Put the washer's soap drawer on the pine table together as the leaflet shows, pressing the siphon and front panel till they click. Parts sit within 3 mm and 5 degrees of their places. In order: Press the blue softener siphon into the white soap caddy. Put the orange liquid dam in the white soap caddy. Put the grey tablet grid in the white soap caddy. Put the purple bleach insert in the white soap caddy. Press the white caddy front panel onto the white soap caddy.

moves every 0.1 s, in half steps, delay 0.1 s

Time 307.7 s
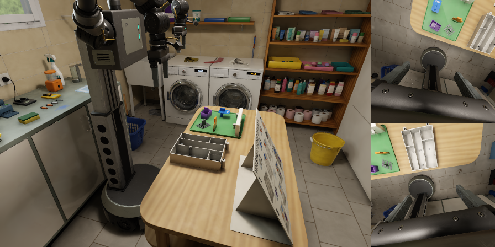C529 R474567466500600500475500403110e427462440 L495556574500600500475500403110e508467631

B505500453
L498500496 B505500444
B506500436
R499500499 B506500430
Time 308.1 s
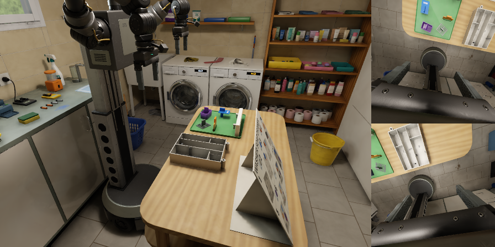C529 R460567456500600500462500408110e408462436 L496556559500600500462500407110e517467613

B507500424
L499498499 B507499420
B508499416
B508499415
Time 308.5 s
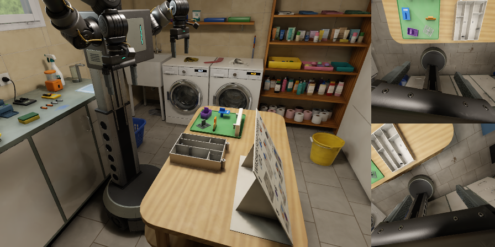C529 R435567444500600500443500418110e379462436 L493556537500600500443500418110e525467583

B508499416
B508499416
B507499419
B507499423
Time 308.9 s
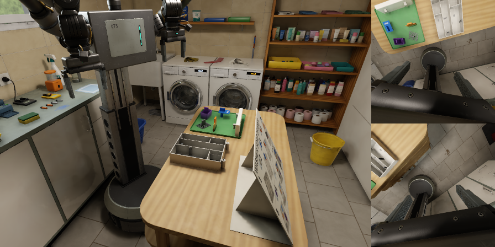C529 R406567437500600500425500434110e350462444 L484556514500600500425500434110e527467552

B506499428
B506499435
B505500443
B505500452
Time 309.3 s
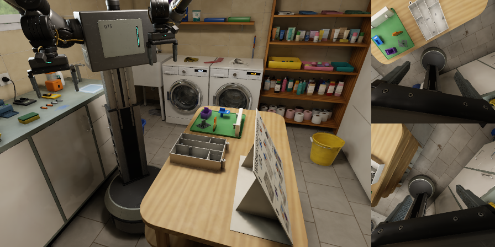C529 R381567438500600500413500451110e328462454 L473556497500600500413500451110e523467527

L503500503 B503500461
R504498501 B503500470
B502500481
hold
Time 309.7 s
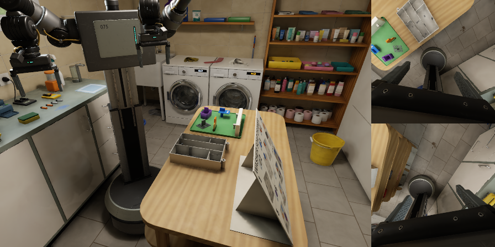C529 R368567440500600500408500460110e319462461 L466556489500600500408500460110e519467515

R503500500 L503500503
hold
hold
hold
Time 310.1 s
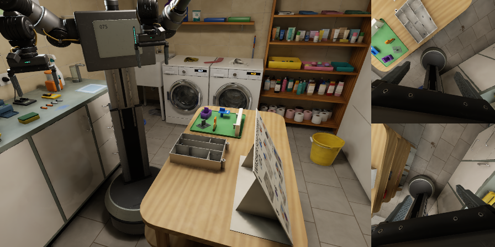C529 R368567440500600500408500461110e319462461 L466556489500600500408500461110e520467515

R500500500
hold
hold
hold
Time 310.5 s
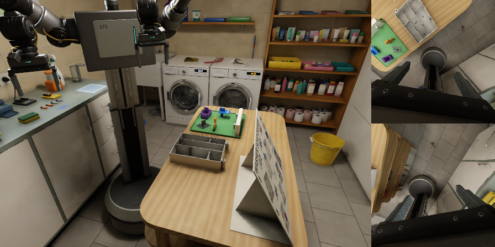C529 R368567440500600500408500461110e319462461 L466556489500600500408500461110e520466515

L511502497499490499500
L521504492499480499500
L531508488498470496500
L535508486498468496500
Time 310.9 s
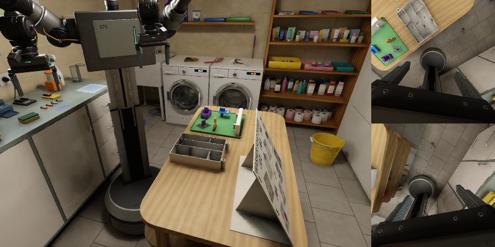C529 R368567440500600500408500461110e319462461 L468556488501600499412500453110e521467516

L541510484498464496500
L543510483497460497500
L543510483496458496500
L545510485497460494500
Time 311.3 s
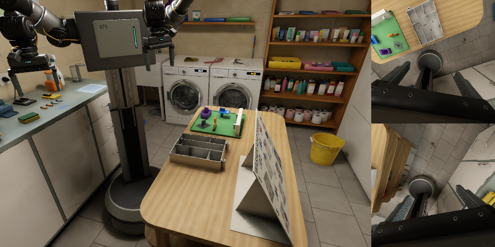C529 R368567440500600500408500461110e319462461 L476558485503600499426502433110e525470517

L543510483497460494500e510502507
L543510483496458496500e506494511
L543510483494458494500e503488514
L543510483494460494500e504494510
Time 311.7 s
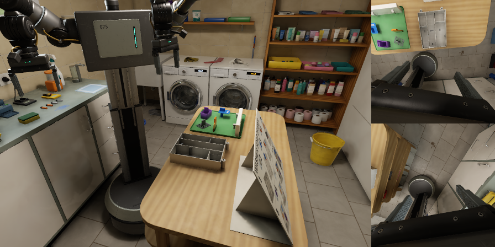C529 R368567440500600500408500461110e319462461 L484560482507600498448502415110e526469518

L543510483494460494500e509504505
L545510482494460497500e513508504
L545510482494458497500e516512504
L545510482493460496500
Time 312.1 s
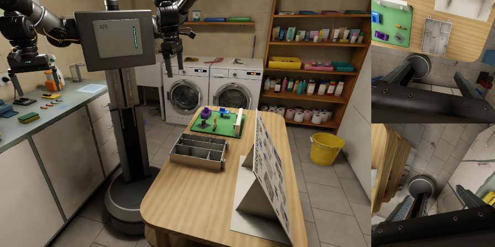C529 R368567440500600500408500461110e319462461 L493562478510599497472500404110e529470519

L543510483493460496500
L543510483493460496500
L543510483493458496500
L543510483493460496500
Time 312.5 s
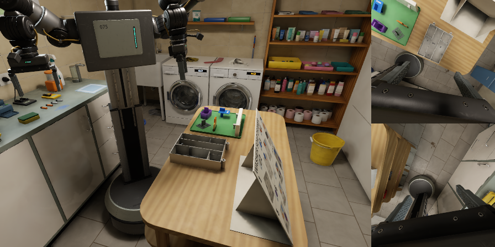C529 R368567440500600500408500461110e319462461 L501564475514599496499496400110e531473520

L543510483491460497500
L543510483490460496500
L543510483490460496500
L543510483490460496500e507508501
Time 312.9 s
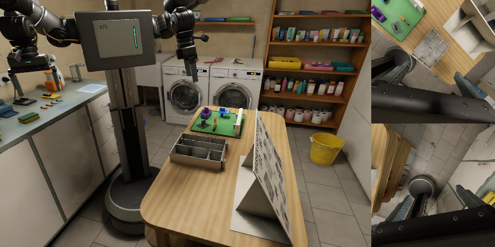C529 R368567440500600500408500461110e319462461 L510566472517598494526490404110e534476520

L543510483491460497500e503500503
L543510483490460496500e497492503
L545510482489460497500e501498501
L543510483489460497500
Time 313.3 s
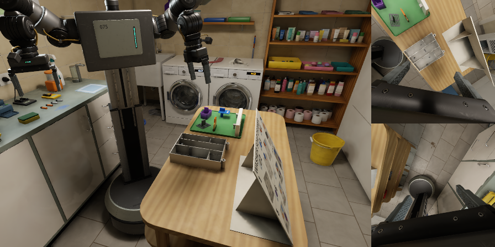C529 R368567440500600500408500461110e319462461 L518568468521598494550484415110e534476520

L543510483489460497500
L543510483489460497500
L545510482489460497500
L545510482489460497500
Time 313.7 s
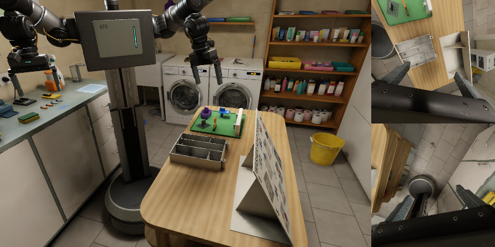C529 R368567440500600500408500461110e319462460 L526570465524597492571477433110e536479520

L543510483489462497500
L542510485487462499500
L543508483487462499500
L543510483486462497500
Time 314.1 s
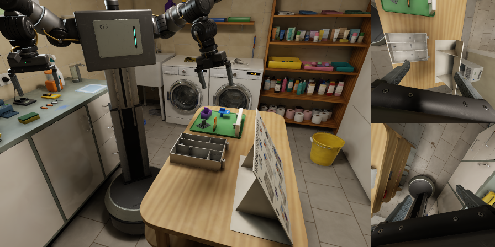C529 R368567440500600500408500461110e319462460 L535572462527596492585472456110e538483519

L543510483486460497500
L543510483486460497500
L543508483486462497500
L543510483484462499500
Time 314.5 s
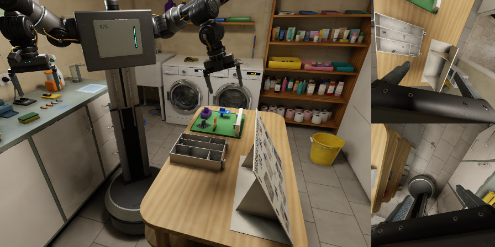C529 R368567440500600500408500461110e319462460 L543574458530595491593468482110e539486518

L543510483484462499500
L543510483484462499500
L543510483484462499500
L545508482484462499500e501516493
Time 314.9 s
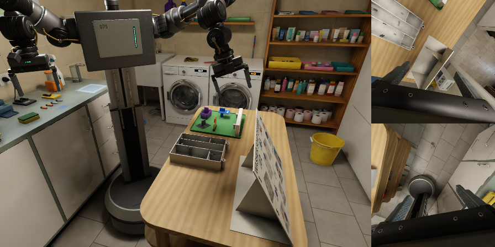C529 R368567440500600500408500461110e319462460 L552576455533594489594468510110e541490518

L543510483484462499500e500514492
L543510483484462499500
L543510483482462499500
L543510483482462499500
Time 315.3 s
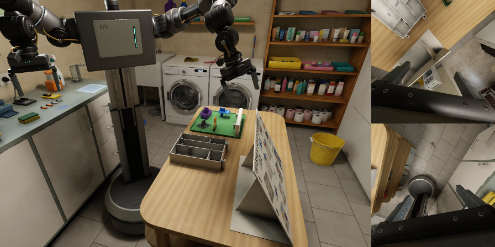C529 R368567440500600500408500461110e319462460 L560578452536592489588470537110e541494516

L543510483482462499500
L545510482483464500500
L543510483483464500500
L542508482482464499500
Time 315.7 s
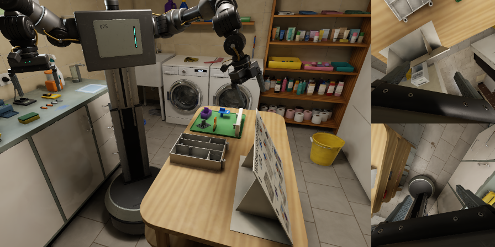C529 R368567440500600500408500461110e319462460 L569580448539591487576476561110e541498514

L542508482482462499500
L542508482482464499500
L539510485483466500500
L535508486483470500500
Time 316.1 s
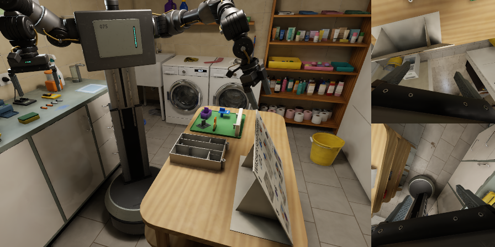C529 R368567440500600500408500461110e319462460 L577582445542590487558484580110e541503512

L531508488486474500500
L527504490487480499500
L515504495493488499500
hold
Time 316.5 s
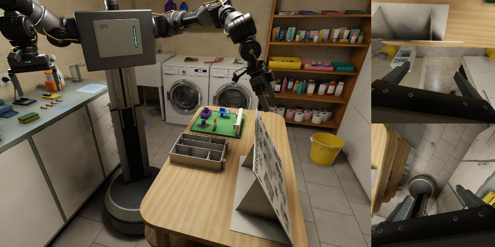C529 R368567440500600500408500461110e319462460 L583583443544588486544492589110e540507510

hold
L500498500
hold
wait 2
L492504528502498510485
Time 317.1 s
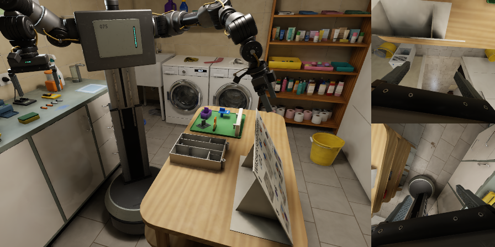C529 R368567440500600500408500461110e319462460 L583583443545588486543492590110e540507510

L484508560505498521463
L478510595508496532500
L474514614509496537460
L473518624511496538471
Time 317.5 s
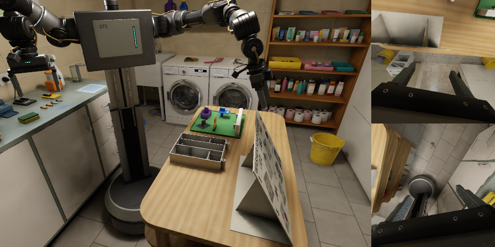C529 R368567440500600500408500461110e319462460 L579585457529595490542496590070e550505522

L473522624511496535472e553492592
L473528621509496531500e547496595
L472532622509494528492
L472538619508494524500
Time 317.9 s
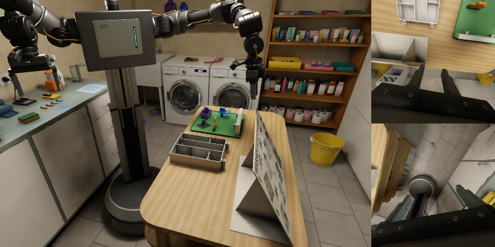C529 R368567440500600500408500461110e319462461 L574590480510599497541499591034e560504541

L476542618506494517500
L479548618505496513500
L481552615503496508500
L480554611502496504500e519532599
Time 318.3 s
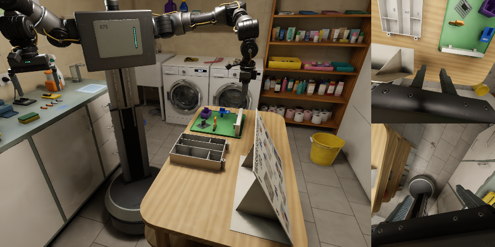C529 R368567440500600500408500461110e319462461 L570599503501600500538500593034e566511560

L481556609501496501497e513532599
L481556607501496501500e508534596
L481558609501496501500e504538600
L481558609500496500500e497538599
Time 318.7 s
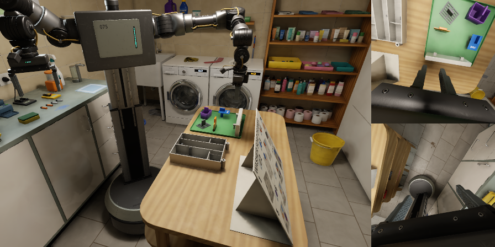C529 R368567440500600500408500461110e319462461 L567610523500600500535500594031e568517579

L483558608500496500500
L481558607499496501500
L480558608500496500500
L480558608500496500500
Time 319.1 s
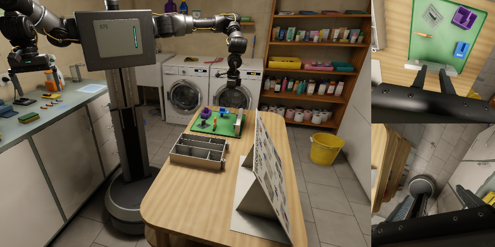C529 R368567440500600500408500461110e319462460 L564621544500600500533500595031e566524598

L481556607500496500500
L484556606500496500500
L484556604500496500500e469506576
L486554584500496500500e480498547
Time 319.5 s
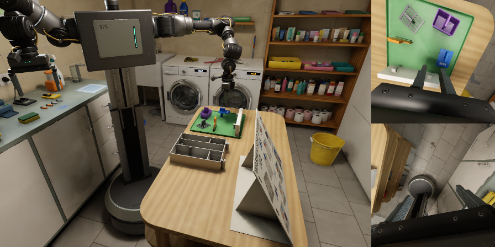C529 R368567440500600500408500461110e319462460 L560632564500600500530500595031e560528615

L491546555e489494523
L496528527e497498506
hold
L500500500
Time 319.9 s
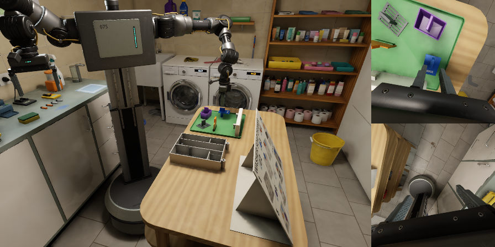C529 R368567440500600500408500461110e319462461 L559638572500600500529500596031e559527617

hold
hold
hold
hold
hold
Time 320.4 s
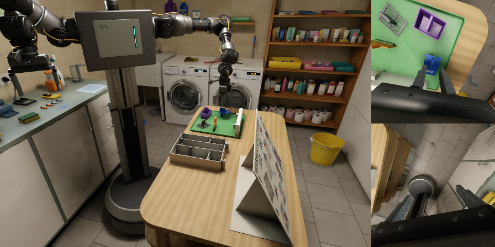C529 R368567440500600500408500461110e319462461 L559638572500600500529500596031e558527618

L500518497500504500500
L500536494500510500500
L500552494
L500550497500506500500
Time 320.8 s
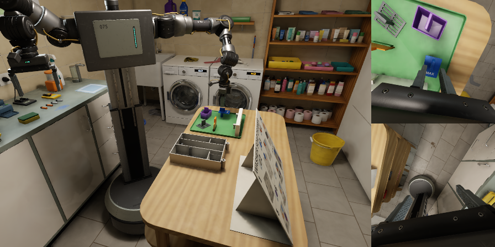C529 R368567440500600500408500461110e319462461 L559644571500600500533500594031e561528613

L500542500
L499530501
hold
L499506501
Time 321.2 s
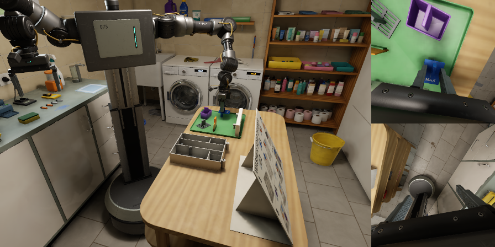C529 R368567440500600500408500461110e319462461 L559650571500600500534500594031e563530607

hold
L500500500500500500469
hold
hold
hold
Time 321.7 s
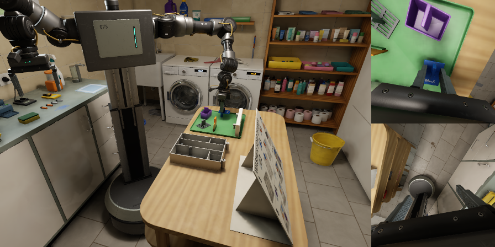C529 R368567440500600500408500461110e319462461 L559650571500600500534500594024e563530607

hold
hold
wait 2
L500472500
L500440500
